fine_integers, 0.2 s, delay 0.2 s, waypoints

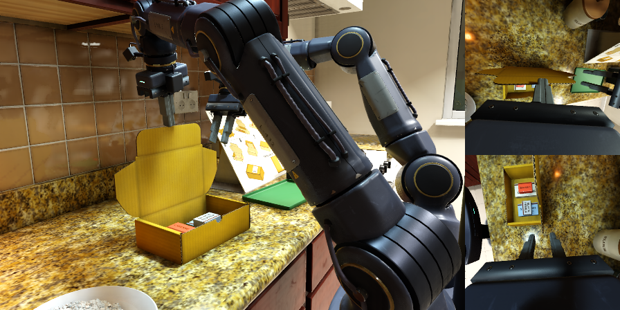R 557 -149 206, 3 42 -91, 100 -9 0, 30. L 574 23 269, 15 -27 -95, -10 -96 26, 0. Base. Camera 5 635 341, 54 -82 -19, -84 -54 -2
55680,-14884,20613,-20770,-18926,-4543,2988,57427,2348,26927,28582,-1143,2406,0,0,0,0

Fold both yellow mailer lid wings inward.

55729,-14921,20552,-20771,-18923,-4543,2988,55624,2377,25927,28613,-1030,2382,0,10,-15,0
